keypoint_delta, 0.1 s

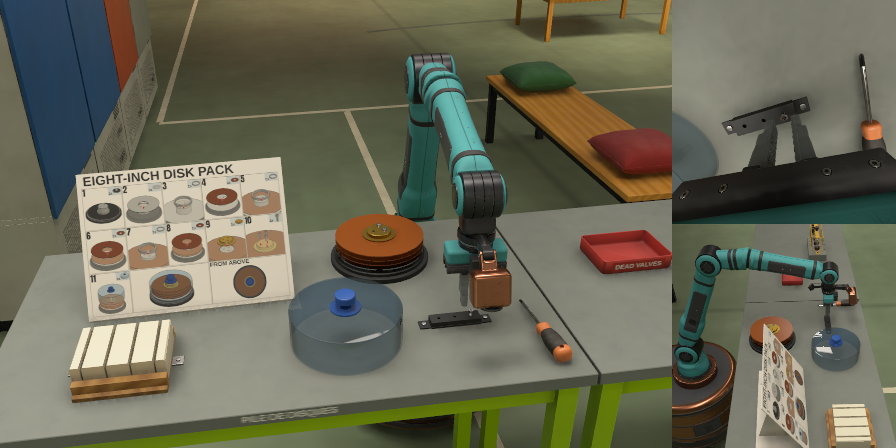R 239 760 1109, 0 100 0, 100 0 4, 20. Base. Camera 814, -2 47 88, 100 3 0

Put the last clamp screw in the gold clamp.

R501513500 B500500500
